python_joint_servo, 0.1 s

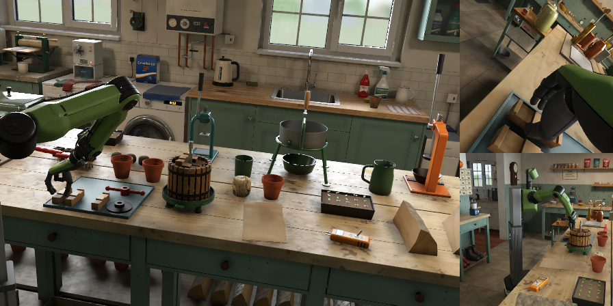R joints -46 114 110 16 69, 421 -311 45, 8 4 -100, 54 84 8, 31, tips 15 24 124, 23 69 125, 6 70 125, -10 40 66. Torso joints 711. Base. Camera -1205 -116 766, 83 -45 -33, -46 -89 7
arm.servo_j([-0.800, 1.993, 1.925, 0.278, 1.213])
arm.gripper.move(0.031)
arm.move_thumb(0.015, 0.024, 0.124)
arm.move_index(0.023, 0.069, 0.125)
arm.move_middle(0.006, 0.070, 0.125)
arm.move_ring(-0.010, 0.040, 0.066)
torso.move(0.711)
base.move(0.000, 0.000, 0.000)

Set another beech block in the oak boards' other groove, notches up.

arm.servo_j([-0.805, 1.987, 1.960, 0.194, 1.201])
